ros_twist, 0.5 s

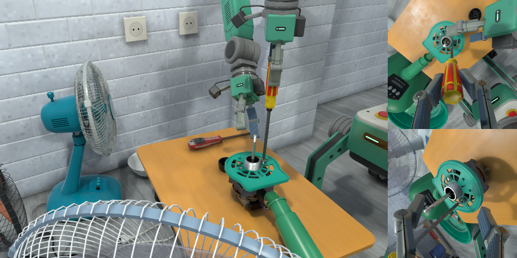R 494 -142 410, 29 64 -71, -73 -33 -60, 80. L 484 -86 560, -1 0 -100, -58 -82 0, 24. Base. Camera 936 429 788, -40 -79 -46, -89 46 0

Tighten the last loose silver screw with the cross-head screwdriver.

right_twist: {linear: {x: 0.000, y: 0.000, z: 0.000}, angular: {x: 0.00, y: 0.00, z: 0.00}}
right_gripper: {position: 0.080}
left_twist: {linear: {x: 0.006, y: -0.001, z: 0.000}, angular: {x: 0.00, y: 0.00, z: -2.24}}
left_gripper: {position: 0.000}
cmd_vel: {linear: {x: 0.000, y: 0.000}, angular: {z: 0.000}}
